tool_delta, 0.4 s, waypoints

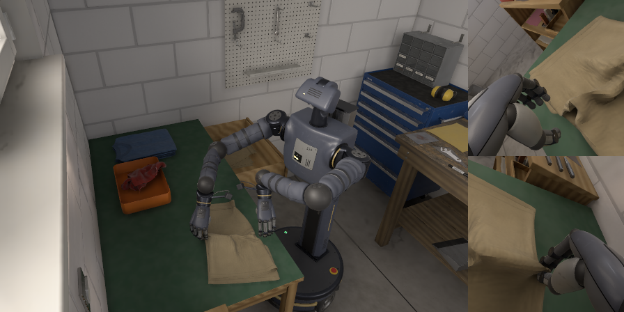R -116 1104 972, 0 100 0, -20 0 -98, 0, tips 13 37 124, 22 51 126, 4 52 127, -12 47 121, -28 49 109. L 124 1089 1003, 0 100 0, -6 0 100, 48, tips 15 -15 124, 21 -78 125, 4 -79 125, -13 -79 122, -28 -81 109. Base. Camera 1333, 0 58 82, 100 -1 0

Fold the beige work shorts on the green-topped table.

R508499469500500499500t506533484i496480491m500486492r500500500l500500500 L498499494500500508499t500500500i500499500m500500500r500500500l500500500 B500500500
